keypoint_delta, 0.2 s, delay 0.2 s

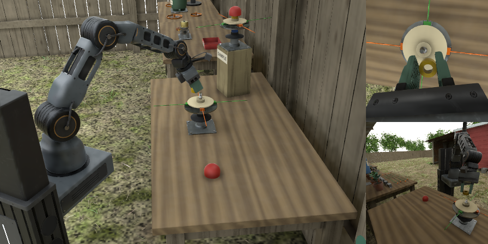R 30 645 1491, 42 90 15, 33 1 -94, 30. Base. Camera 848, -2 48 88, 100 4 0

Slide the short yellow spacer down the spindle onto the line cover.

R518506517512501468492500525 B500500500
